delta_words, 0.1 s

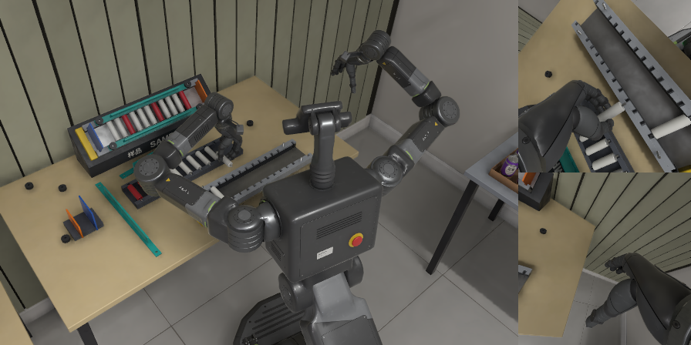R 330 993 1440, 0 100 0, -46 0 89, 96, tips 15 -12 123, 21 106 124, 4 106 125, -13 107 122, -28 104 102. L -81 1173 1223, -35 90 -28, -69 -44 -57, 14, tips 15 -32 124, 23 -62 125, 7 -61 125, -10 -42 56, -22 -42 51. Base. Camera 1260, 2 71 70, 100 -3 0

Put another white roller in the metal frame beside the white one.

R right 0t500500500 L right 7 down 10 near 58 tipnear 5 tipleft 5 close 14t501486496i500505499m499508497r500500500l500500500 B500500500
